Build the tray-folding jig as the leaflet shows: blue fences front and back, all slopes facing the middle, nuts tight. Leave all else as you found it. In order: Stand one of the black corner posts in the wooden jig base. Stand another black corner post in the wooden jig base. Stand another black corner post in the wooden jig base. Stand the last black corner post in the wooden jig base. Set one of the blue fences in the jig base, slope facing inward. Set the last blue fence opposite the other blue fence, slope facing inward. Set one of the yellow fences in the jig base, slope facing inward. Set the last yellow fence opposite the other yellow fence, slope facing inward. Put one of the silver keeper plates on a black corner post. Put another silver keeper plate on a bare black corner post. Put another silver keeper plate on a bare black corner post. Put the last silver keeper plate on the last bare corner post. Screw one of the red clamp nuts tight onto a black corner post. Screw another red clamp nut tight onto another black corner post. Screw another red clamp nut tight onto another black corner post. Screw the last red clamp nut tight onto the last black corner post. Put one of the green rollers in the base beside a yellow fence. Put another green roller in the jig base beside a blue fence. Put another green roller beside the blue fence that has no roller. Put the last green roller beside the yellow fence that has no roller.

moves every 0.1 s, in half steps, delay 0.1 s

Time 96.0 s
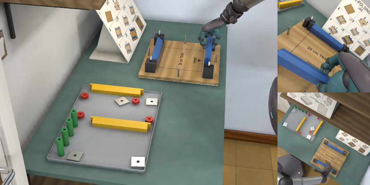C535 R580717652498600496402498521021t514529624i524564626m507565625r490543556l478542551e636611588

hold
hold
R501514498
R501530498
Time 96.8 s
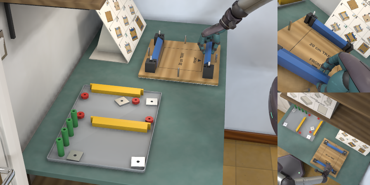C535 R580723652498600495402499521021t514529624i524564626m507565625r490543556l478542551e636616590

hold
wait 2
R501502498t503521493i499488496m499490496
Rt501507498i500496499m500497499
Rt500499500i500501500m500501500
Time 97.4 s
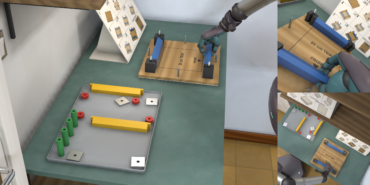C535 R580726652498600495402499521021t514528624i524564626m506565625r490543556l478542551e636618591

Rt500497500i499504500m500503500
Rt500496500i499505500m500505500
Rt500492500i499511499m500511500r500500503l500498504
Ri500508500m500507501r500499504l500499503
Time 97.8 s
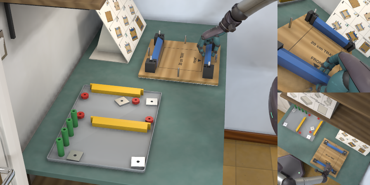C535 R580727652498600495402499521028t514525624i524568626m506568625r490543556l478542551e636618591

R501496498t501496500i500504499r500498507l501498506
Rr500499504l501499503
Ri500499500r499501504l500500502
R501492498r500500502l500500502
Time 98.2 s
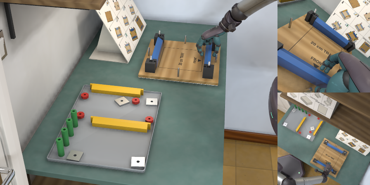C535 R580726652498600495402499521041t515519624i523574625m507575626r490541562l479539556e636618591

R501470498r500500502l501499502
R498446493500498500500l501499503
R481434470500490500500r500499501e485452471
R458436443500478500500r500499501
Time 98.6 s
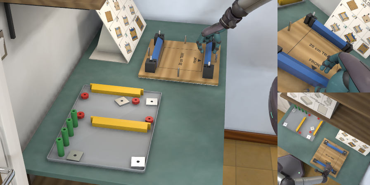C535 R580721652498600495402499521041t515519624i523574625m507575626r490541564l479539559e636615590

R438456417502468501500r500499501
R425476400502462501500
R419490391500460500500r500500501
R416496388501458498500
